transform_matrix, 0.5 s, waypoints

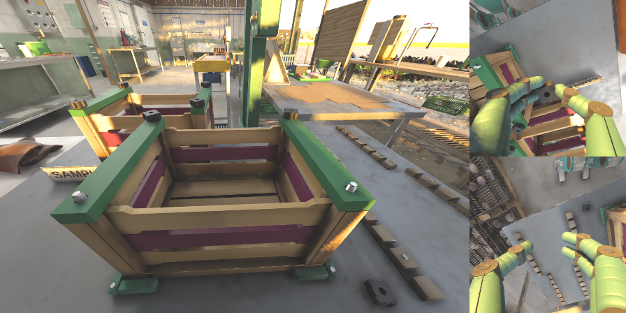R 302 -327 251, 0 1 -100, 9 100 1, 40, tips 0 -29 145, 12 28 146, -12 28 147. L 299 327 251, 0 0 -100, 19 98 0, 16, tips 0 18 145, 12 -13 145, -12 -18 147. Base. Head 10 36. Camera 194 17 296, 79 14 -59, 18 -98 0
right matrix: -0.996 0.088 0.004 0.302 0.088 0.996 0.007 -0.327 -0.004 0.008 -1.000 0.251; gripper: 0.040; thumb: 0.000 -0.029 0.145; index: 0.012 0.028 0.146; middle: -0.012 0.028 0.147
left matrix: -0.982 0.188 0.001 0.299 0.188 0.982 -0.003 0.327 -0.001 -0.003 -1.000 0.251; gripper: 0.016; thumb: 0.000 0.018 0.145; index: 0.012 -0.013 0.145; middle: -0.012 -0.018 0.147
base: 0.000 0.000 0.000
head: 0.180 0.634

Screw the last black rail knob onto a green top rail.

right matrix: -0.996 0.088 0.005 0.302 0.088 0.996 0.010 -0.329 -0.005 0.010 -1.000 0.250; thumb: 0.000 -0.030 0.146; index: 0.012 0.028 0.147; middle: -0.012 0.027 0.147
left matrix: -0.982 0.187 0.002 0.298 0.187 0.982 -0.001 0.326 -0.002 -0.001 -1.000 0.251; gripper: 0.000; thumb: 0.000 0.011 0.143; index: 0.012 -0.011 0.146; middle: -0.012 -0.011 0.145
base: -0.023 -0.067 0.187
